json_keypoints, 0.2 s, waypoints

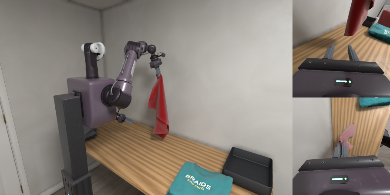R 572 -111 661, 25 -17 -95, -96 -15 -22, 3. L 481 135 221, 60 -72 -34, -77 -64 0, 44. Base. Camera -413 -844 779, 73 64 -24, 66 -75 0
{"right": {"points": [542.0, -90.3, 774.9, 582.9, -109.4, 663.1, 561.0, -112.9, 658.0]}, "left": {"points": [408.1, 221.2, 262.0, 456.2, 114.4, 220.9, 505.0, 155.4, 220.7]}, "base": [0.0, 0.0, 0.000]}

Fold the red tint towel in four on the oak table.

{"right": {"points": [540.9, -94.6, 775.3, 580.4, -111.8, 662.9, 560.4, -112.9, 657.9]}, "left": {"points": [408.1, 221.2, 262.1, 456.2, 114.4, 221.0, 505.0, 155.4, 220.8]}, "base": [0.0, -0.1, 0.000]}
